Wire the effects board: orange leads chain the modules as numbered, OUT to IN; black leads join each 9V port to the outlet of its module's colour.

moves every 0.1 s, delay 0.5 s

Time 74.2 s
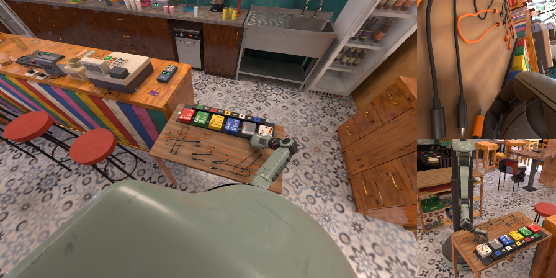C557 R582699376516582555404500529000t521548628i525562630m508553582r486549573e545650279 E538557

R501507502t505521487i504481486
R500504499
R498502493t504519488i504482487m500500499
R496501487t504514491i504486490m500501497r500501497
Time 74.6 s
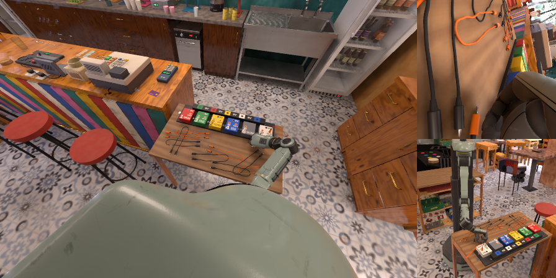C556 R583698377516582555404499529000t521550628i526561630m508554578r486551569e545650278 E538557

R496501486t503511493i503490493
R496501488t503507494i503493494m500501497
R497501492t502504497i502497497m500501497r500501497
Rt501499500i500501500m500501497
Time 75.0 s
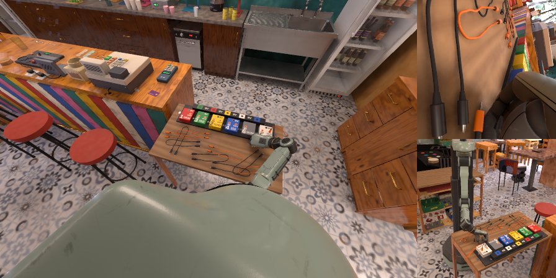C557 R583701378516582555404499529000t521550628i526561630m508554577r486551569e546649280 E538557

R500503499t500497501i497504502m500499500r500500501
Rm500498505r500499504
R500501500t501500499i500500499m500498507r500498506
Rt503510494i502491494m500499507r500498505
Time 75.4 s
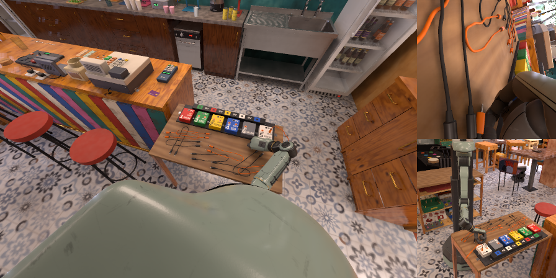C556 R581700373516582555404499529000t522549627i529561629m509555574r486552566e543652275 E538557

Rt504518488i504483487m500499503
Ri501485490m500501497r500501498
Rt503512493i499491495m500500497r500501497
Rt504507496i503494497m500500497r500501497
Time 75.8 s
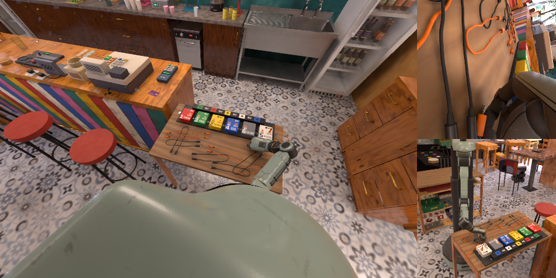C557 R581700372516582555404499529000t521547627i527564630m509554575r486552567e543652275 E538557

Rt503502498i503498499m500501497r500501497
Rt502498500i501502501m500501497r500501497
Rt500495502i497506503m500501497r500501498
Rm500499502r500500502
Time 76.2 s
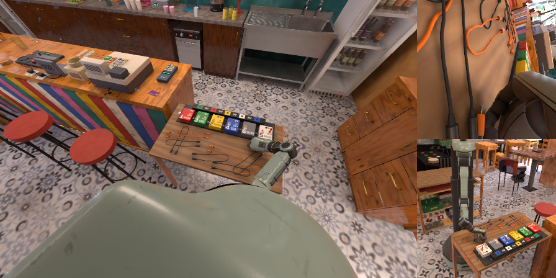C557 R581701372516582555404499529000t519549625i526561628m509554578r486551569e543652275 E538557

Rt500497501m500499505r500498505
Rt501508496i501494497m500499507r500498506
Rt503518490i503484490
Rt505523486i504479485m499500500r500501500
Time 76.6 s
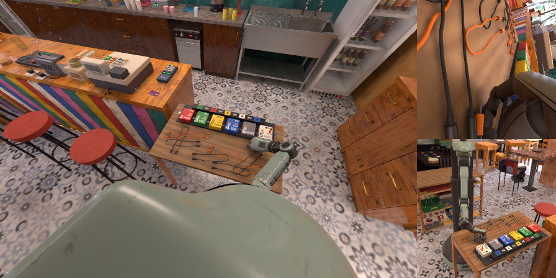C556 R581700372516582555404499529000t521548625i528562628m509555574r486552565e543652275 E538557

R500498501t504518489i503483488m499500500r500500499
R500495501t503506496i503496496m500500502r500499503
R501489501t501492502i500510502m500499508r500498508
R502481501499500500500t500487503i499516504m500499509r500498508
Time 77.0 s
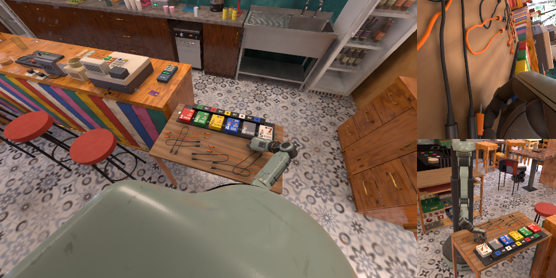C556 R581701372516582555404499529000t521548625i528562628m509553579r486550571e543652275 E538557

R505472501497502501500r500499506
R508464500493505502500t500493502i499506502m500500503
R511464498489508503500t501499501i499500500r500500501
R514470497487510505500t501501500i499498499
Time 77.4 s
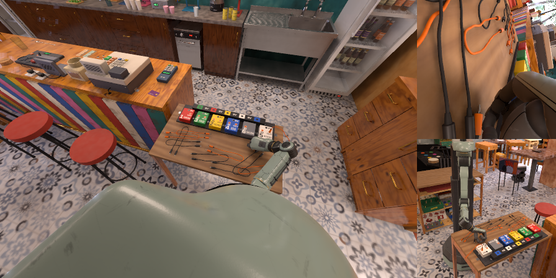C557 R581699372516582555404499529000t521549625i528562627m508553581r487550572e543652275 E538557

R514481497488510506500t501502500
R511492497491507504500t500502500i499498500
R506499498495504502500
R502500499498502501500t500501500
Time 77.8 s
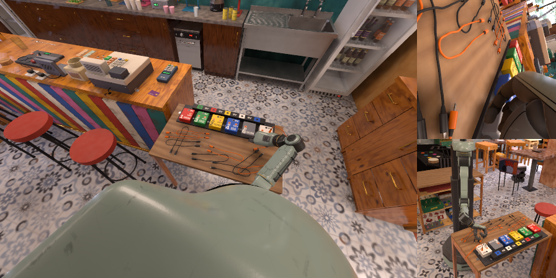C557 R584686372517586548406500534009t521537628i526576631m508552589r487548580e545651277 E538557

Rt500501500
hold
hold
R500505500500503500500
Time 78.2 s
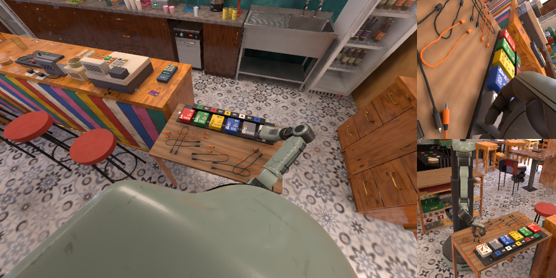C557 R589680370516594531411500545006t522539628i524574631m508552589r487548580e551646283 E538557

R499510500500507500500t500501500
R498518499500513500500
R498524499500517500500
R498528498500518500500
R499527499501518499500
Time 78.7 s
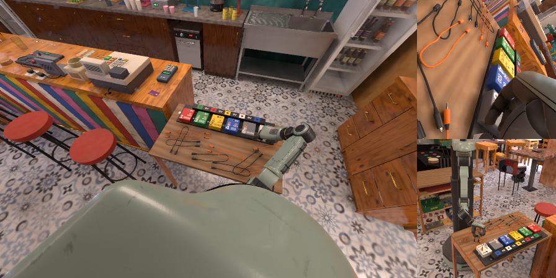C557 R589680370516594530411500546004t522539628i524574631m508552589r487548580e551645283 E538557

R499523499501514499500
R499518499500508499500
R499513499500504500500
R500510500
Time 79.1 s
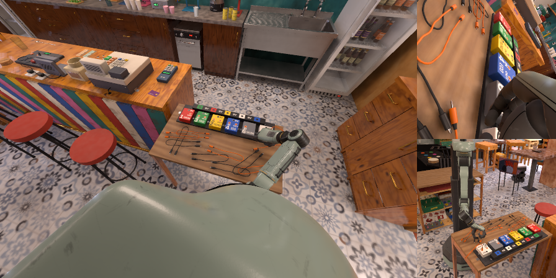C557 R589687369520594526421500561004t522540628i524574631m508552589r487548580e546649279 E538557

R500507500
R500505500
hold
hold
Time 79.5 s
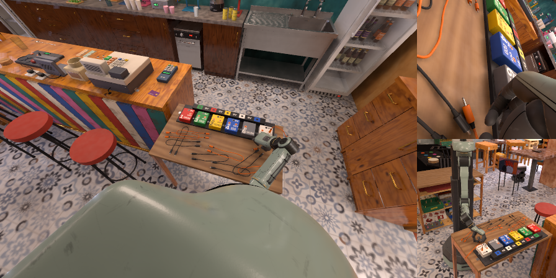C557 R589697369526594522435500576004t522540628i524574631m508552589r487548580e540654274 E538557

hold
Rt500502500i500497499
Rt500504500i500495499
Ri500495500
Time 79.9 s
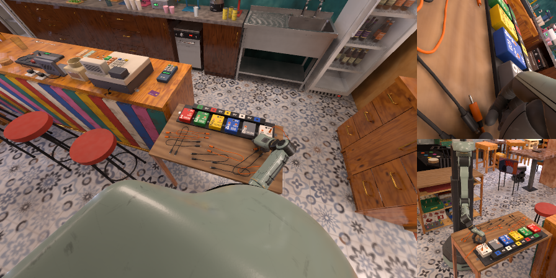C557 R589701369526594522436500577004t522540628i524574631m508552589r487548580e539654273 E538557

Rt500503500i500496500
Rt500503500i500496500
Rt500503500i501495500
Rt500504500i501495500
Rt500504500i501495500
Rt500505500i500495499
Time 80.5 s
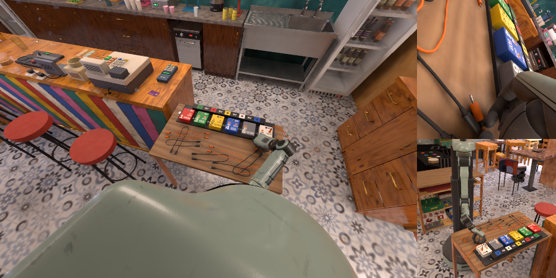C557 R589701369526594522436500577000t522543628i524569631m508552589r487548580e539654273 E538557

Rt500505499i500495498
Rt500502498i500498498
Rt501504497i501495497m500500498r500500498
Rm500500496r500500496
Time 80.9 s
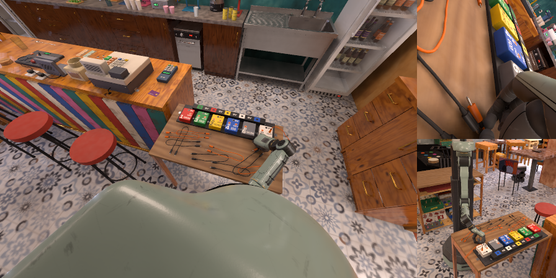C557 R589701369526594522436500577000t522546629i525565631m508552589r487548580e539654273 E538557

hold
Ri501495497m500500496r500500496
Rt501505497m500500496r500500497
Ri501494497m500500496r500500497
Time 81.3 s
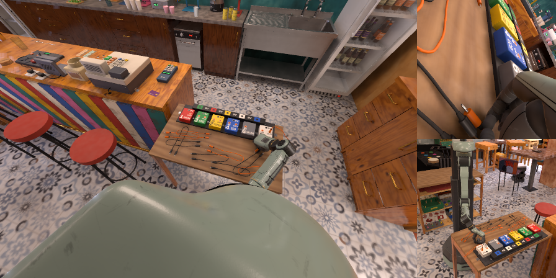C557 R589701369526594522436500577000t522547630i525564632m508552589r487548580e539654273 E538557

Rm500500496r500501497
Rm500500496r500501497
Rt501506497r500501497
Rm500501497r500501497
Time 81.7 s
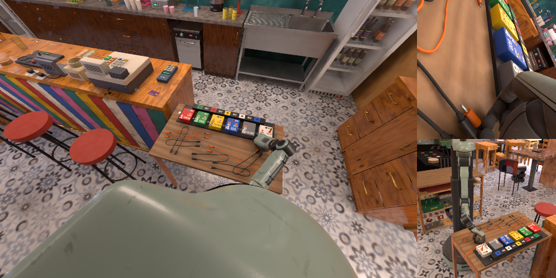C557 R589701369526594522436500577000t522547629i525564632m508552585r487548576e539654273 E538557

hold
R499499500i501494496m500501498r500501498
R497497500t501507497r500502499
R493497500
